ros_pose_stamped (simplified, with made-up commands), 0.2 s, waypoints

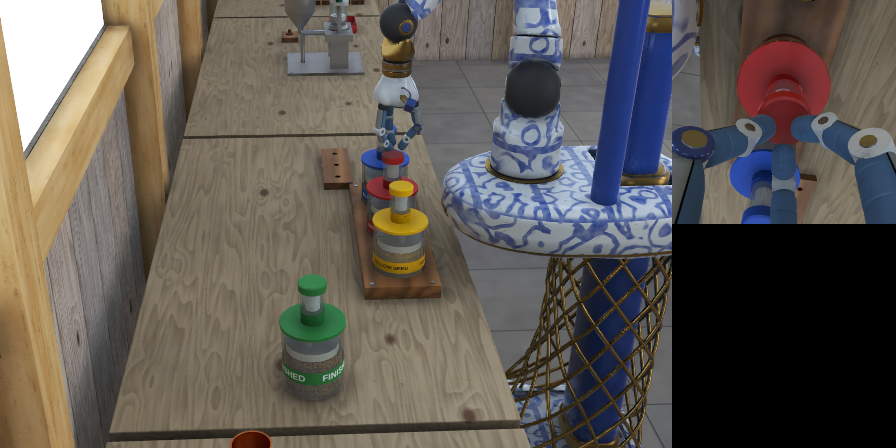R 326 -40 1013, 0 -1 -100, 95 -32 0, 14, tips 0 -16 146, 13 7 146, -13 7 146. Base. Camera 525 1693 1749, -4 -88 -47, -100 4 0
pose: {position: {x: 0.3256, y: -0.0399, z: 1.0132}, orientation: {x: 0.811, y: 0.585, z: -0.001, w: 0.003}}
gripper: {position: 0.0139}
thumb: {thumb_x: 0.0000, thumb_y: -0.0156, thumb_z: 0.1464}
index: {index_x: 0.0126, index_y: 0.0073, index_z: 0.1462}
middle: {middle_x: -0.0129, middle_y: 0.0072, middle_z: 0.1462}
base: {forward: 0.0000, left: 0.0000, turn_left: 0.000}

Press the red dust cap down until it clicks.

pose: {position: {x: 0.3256, y: -0.0398, z: 1.0420}, orientation: {x: 0.811, y: 0.585, z: -0.001, w: 0.003}}
gripper: {position: 0.0448}
thumb: {thumb_x: 0.0000, thumb_y: -0.0336, thumb_z: 0.1464}
index: {index_x: 0.0286, index_y: 0.0163, index_z: 0.1462}
middle: {middle_x: -0.0289, middle_y: 0.0162, middle_z: 0.1462}
base: {forward: 0.0000, left: 0.0001, turn_left: 0.000}
